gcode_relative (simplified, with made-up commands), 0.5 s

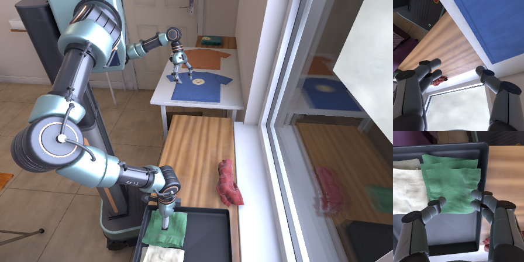R 179 -471 76, -4 8 -100, 30 95 6, 46, tips 0 -32 146, 12 31 147, -12 31 147. L 388 216 242, 14 -37 -92, 87 49 -7, 65, tips 0 42 145, 12 -40 146, -12 -40 146. Base. Camera 176 -884 846, 19 73 -66, 97 -24 1

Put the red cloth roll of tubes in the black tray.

T1 G91 G1 X9.3 Y2.0 Z26.1 A-0.4 B3.0 C0.4 S46.6
T2 G91 G1 X0.0 Y0.0 Z0.0 A0.0 B0.0 C0.0 S64.6
